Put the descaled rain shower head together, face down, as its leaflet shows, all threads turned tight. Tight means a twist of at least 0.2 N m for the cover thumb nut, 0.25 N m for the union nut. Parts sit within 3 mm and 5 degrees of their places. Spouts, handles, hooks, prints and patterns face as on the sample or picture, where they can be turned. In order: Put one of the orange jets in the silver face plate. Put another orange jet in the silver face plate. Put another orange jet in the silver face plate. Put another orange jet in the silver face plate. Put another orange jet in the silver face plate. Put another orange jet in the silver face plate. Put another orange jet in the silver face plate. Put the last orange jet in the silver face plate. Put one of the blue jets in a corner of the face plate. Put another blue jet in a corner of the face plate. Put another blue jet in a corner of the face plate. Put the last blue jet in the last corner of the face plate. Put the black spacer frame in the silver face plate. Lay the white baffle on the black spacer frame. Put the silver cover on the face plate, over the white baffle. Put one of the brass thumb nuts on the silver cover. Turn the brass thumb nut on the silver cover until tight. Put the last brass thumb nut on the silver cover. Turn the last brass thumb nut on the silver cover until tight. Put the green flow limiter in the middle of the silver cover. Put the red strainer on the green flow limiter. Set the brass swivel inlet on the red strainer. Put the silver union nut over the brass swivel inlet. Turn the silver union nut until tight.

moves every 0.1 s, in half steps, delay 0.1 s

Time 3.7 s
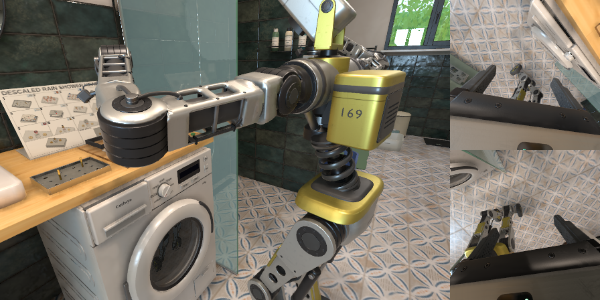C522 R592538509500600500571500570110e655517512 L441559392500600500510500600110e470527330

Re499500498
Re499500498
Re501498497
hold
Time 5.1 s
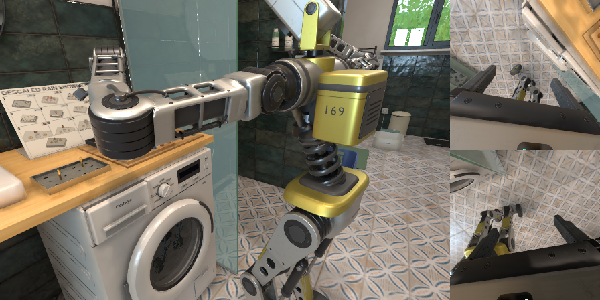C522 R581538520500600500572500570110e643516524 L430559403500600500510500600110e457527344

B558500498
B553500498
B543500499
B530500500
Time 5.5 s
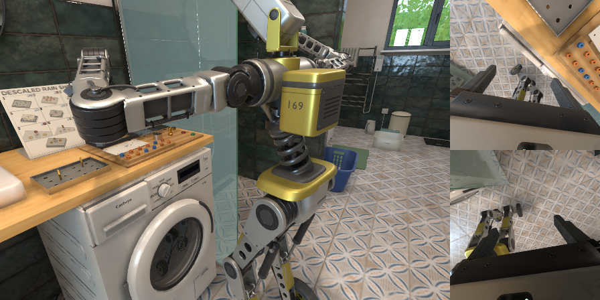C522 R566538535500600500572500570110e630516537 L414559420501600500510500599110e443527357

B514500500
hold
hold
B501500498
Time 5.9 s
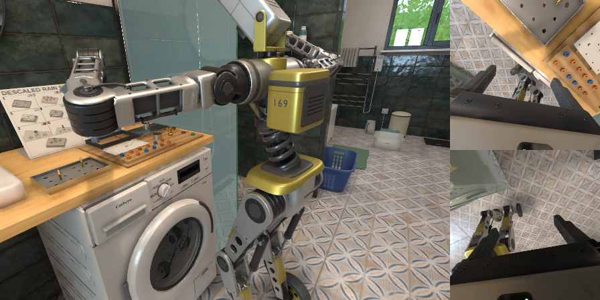C522 R561538541500600500572500569110e625516543 L409559425500600500510500599110e438527363

B502500490
B501500476
B500500461
L503498500 B500500448
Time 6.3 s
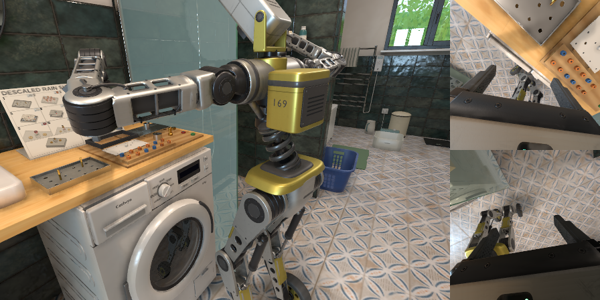C522 R565538540500600500575500566110e631516538 L408559432500600500515500599110e433527370

L500500503 B500500438
L500500503 B499500431
R501500499 B499500427
B499500426
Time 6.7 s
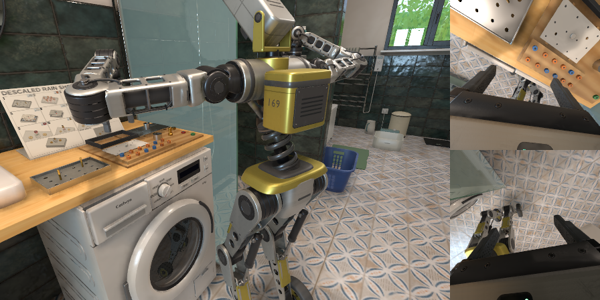C522 R584538534500600500586500551110e649516518 L409559457500600500533500594110e421525393

L499500502 B500500430
B500500436
B499500446
B499500457
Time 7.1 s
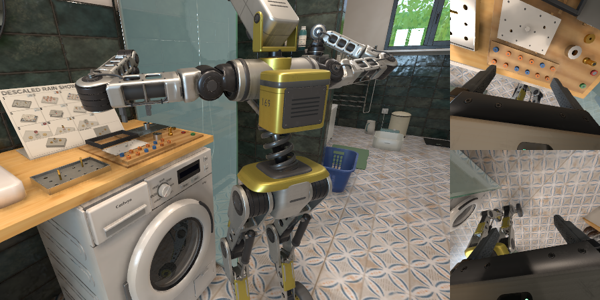C522 R602538524500600500595500532110e662516496 L415559484500600500552500586110e415524417

L499500497 B500500472
B500500487
R499500502 L498502499
hold
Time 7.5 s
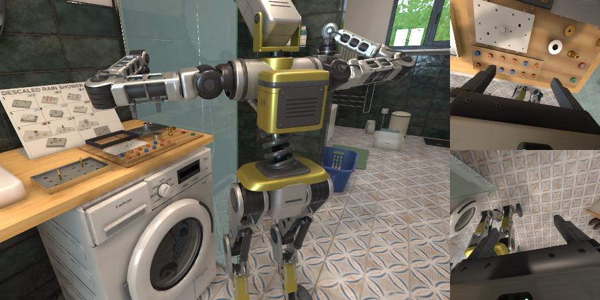C522 R608538519500600500597500526110e665516490 L419559493500600500558500582110e414526424

hold
hold
hold
hold
E513499
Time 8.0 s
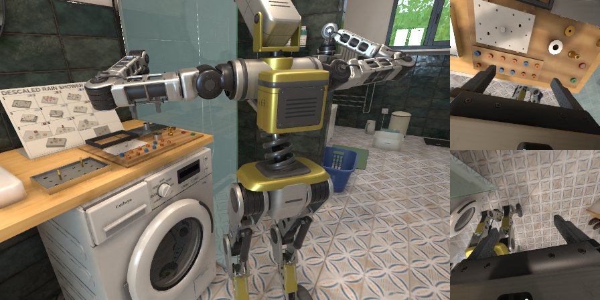C522 R608538519500600500597500526110e665516490 L419559492500600500557500582110e414527424

E540497
E575494
E607491
E627489
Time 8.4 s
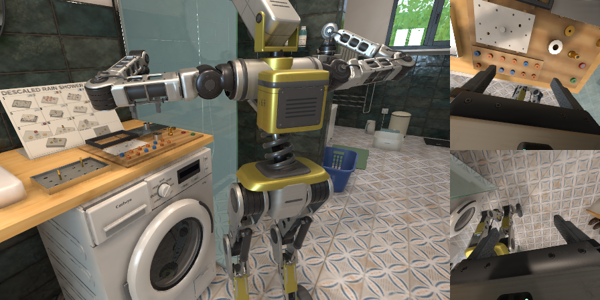C522 R608538519500600500597500526110e665516490 L419559492500600500557500582110e414527424

E630489
E617490
E588493
hold
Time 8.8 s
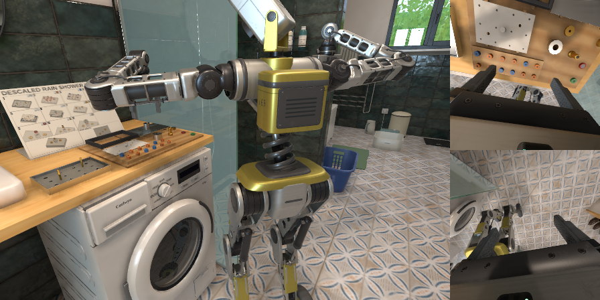C522 R608538519500600500597500526110e665516490 L419559492500600500557500582110e414527424

hold
hold
hold
hold
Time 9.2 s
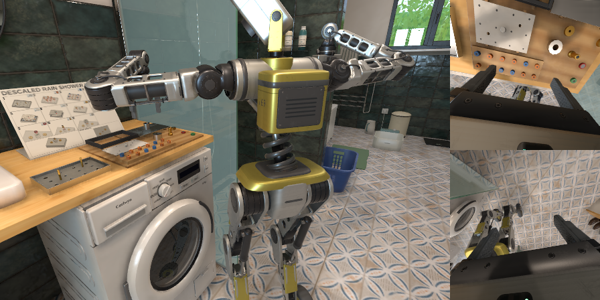C522 R608538519500600500597500526110e665516490 L419559492500600500557500582110e414527424

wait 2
L497504488500500500460
L493508475500500500460e509560494
L490516461500500500460e513546478
L487516454500498500460e515526457
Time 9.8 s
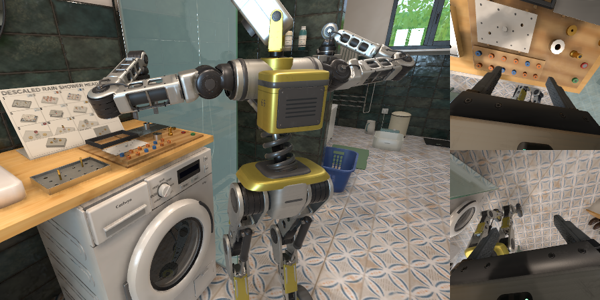C522 R608538519500600500597500526110e665516490 L418560490501600500557500582074e415534424

L484518450500498500460e518522452
L482520443500500500487e523520446
L479526431e530524436
L476530419499500502500e540526425
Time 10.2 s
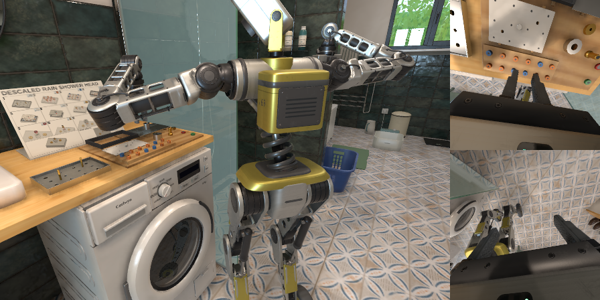C522 R608538519500600500597500526110e665516490 L414565477501600500557499582027e421541410

L473536410499498502500e550532424
L473540410e557536429
L475542416e557536441
L481538431e550528453
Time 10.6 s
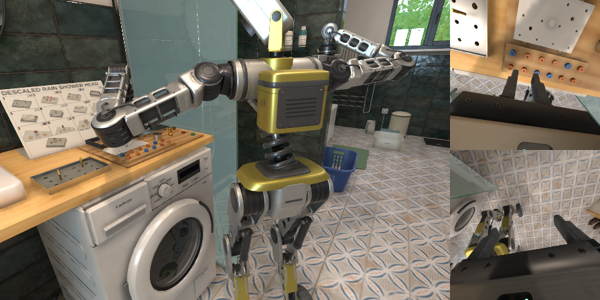C522 R608538519500600500597500526110e665516490 L409572458500600500556500583027e432548395

L487530452
L493518473500498500500
L497510488
hold
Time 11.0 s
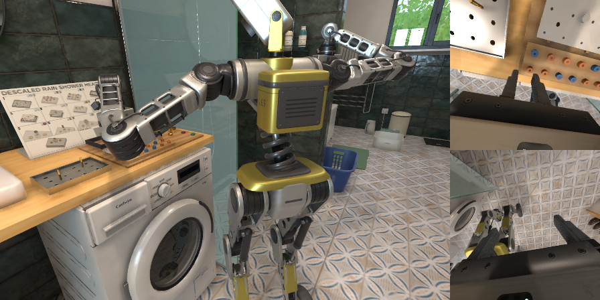C522 R608538519500600500597500526110e665516490 L407578450500600500556500583027e437551391

hold
hold
L506510507
L511522511
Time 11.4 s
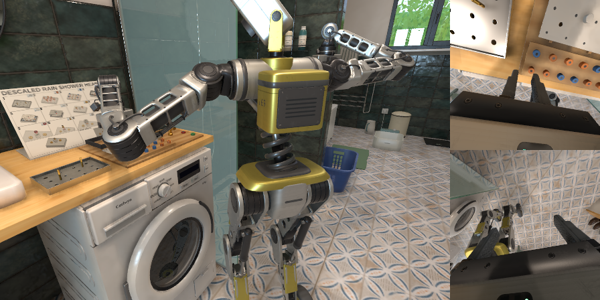C522 R608538519500600500597500526110e665516490 L407579450500600500556500583027e438551390

L514540515
L514552513
L510546508
L505532503
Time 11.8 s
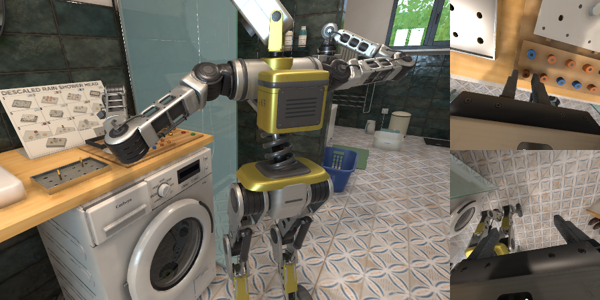C522 R608538519500600500597500526110e665516490 L409587452500600500556500583027e439553390

L500516500
hold
hold
L500500500
L500500500500500500473
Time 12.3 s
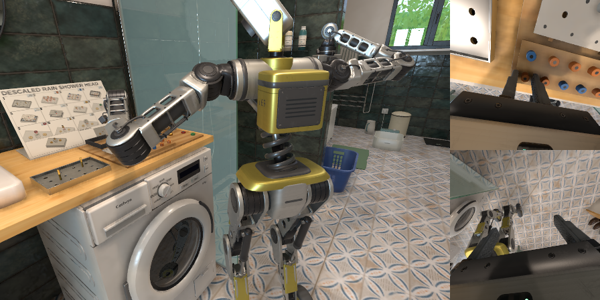C522 R608538519500600500597500526110e665516490 L410590452500600500556500583027e440553389

hold
hold
hold
L500498500
L500488500
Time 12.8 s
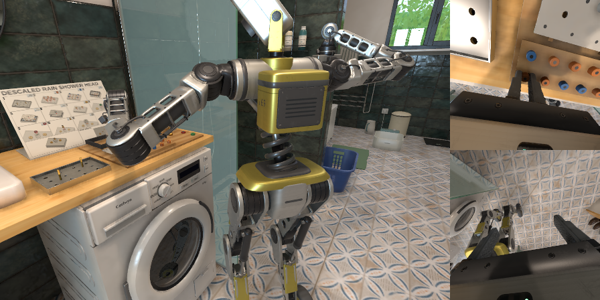C522 R608538519500600500597500526110e665516490 L410590452500600500556500583014e440553389

L498472501
L488452495
L474440488
L446446477
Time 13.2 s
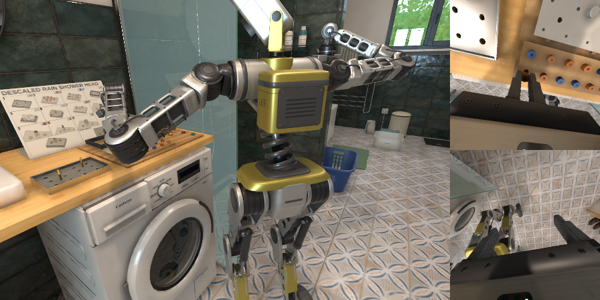C522 R608538519500600500597500526110e665516490 L407581451500600500556500583014e438552391

L425460467
L413476461e481474505
L408488459
L406496457
